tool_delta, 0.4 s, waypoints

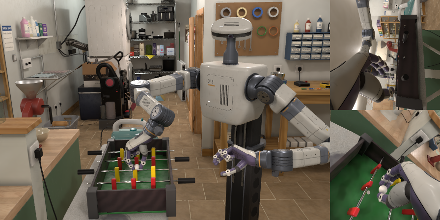R -117 522 1107, 0 100 0, -100 0 -5, 15, tips 15 31 124, 23 60 125, 6 60 125, -10 42 56, -22 42 51. L 199 516 1072, -87 48 -10, 34 43 -84, 40, tips 15 -19 124, 24 -74 125, 6 -74 125, -10 -40 66, -21 -39 59. Base. Camera 1537, 0 26 97, 100 1 0

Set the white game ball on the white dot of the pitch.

R498502501500500500486t500509497i499495498m500495498r500499501l500500500 L536497560528457525499t500500500i500500500m500501500r499499499l500500501 B500500500
